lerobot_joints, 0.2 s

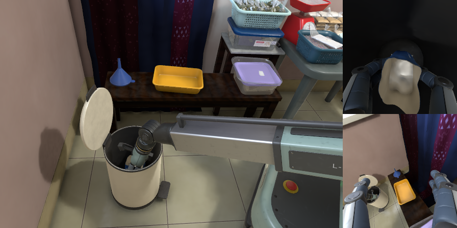R joints 27 118 11 42 -68 63, 600 -284 748, 86 25 -44, 17 -96 -21, 126, tips 0 -75 146, 12 74 147, -12 74 147. L joints 1 66 251 -6 -51 109, 725 205 141, 26 8 -96, 30 -95 0, 42, tips 0 33 145, 12 -26 146, -12 -25 147. Torso joints 143. Camera 389 614 934, 32 -66 -68, -87 -49 7
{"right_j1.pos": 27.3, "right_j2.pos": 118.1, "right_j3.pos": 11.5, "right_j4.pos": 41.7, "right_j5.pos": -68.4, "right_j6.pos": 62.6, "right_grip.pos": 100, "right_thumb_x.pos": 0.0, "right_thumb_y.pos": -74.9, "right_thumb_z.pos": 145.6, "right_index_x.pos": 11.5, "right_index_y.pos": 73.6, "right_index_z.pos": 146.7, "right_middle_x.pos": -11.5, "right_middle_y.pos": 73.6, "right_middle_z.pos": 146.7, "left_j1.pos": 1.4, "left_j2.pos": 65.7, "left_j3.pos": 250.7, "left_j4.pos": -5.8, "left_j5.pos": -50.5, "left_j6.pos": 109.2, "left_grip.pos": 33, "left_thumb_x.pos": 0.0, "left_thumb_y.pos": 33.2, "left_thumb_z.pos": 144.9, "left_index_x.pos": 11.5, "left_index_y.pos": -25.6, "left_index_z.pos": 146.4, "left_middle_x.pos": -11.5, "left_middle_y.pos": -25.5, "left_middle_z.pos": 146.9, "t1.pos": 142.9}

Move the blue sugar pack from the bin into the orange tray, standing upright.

{"right_j1.pos": 27.4, "right_j2.pos": 118.1, "right_j3.pos": 10.7, "right_j4.pos": 41.7, "right_j5.pos": -68.3, "right_j6.pos": 62.5, "right_grip.pos": 100, "right_thumb_x.pos": 0.0, "right_thumb_y.pos": -74.9, "right_thumb_z.pos": 145.6, "right_index_x.pos": 11.5, "right_index_y.pos": 73.6, "right_index_z.pos": 146.8, "right_middle_x.pos": -11.5, "right_middle_y.pos": 73.6, "right_middle_z.pos": 146.8, "left_j1.pos": 1.4, "left_j2.pos": 72.1, "left_j3.pos": 221.5, "left_j4.pos": -5.3, "left_j5.pos": -56.9, "left_j6.pos": 108.4, "left_grip.pos": 21, "left_thumb_x.pos": 0.0, "left_thumb_y.pos": 10.3, "left_thumb_z.pos": 138.2, "left_index_x.pos": 11.5, "left_index_y.pos": -7.7, "left_index_z.pos": 141.1, "left_middle_x.pos": -11.5, "left_middle_y.pos": -7.5, "left_middle_z.pos": 141.1, "t1.pos": 143.7}
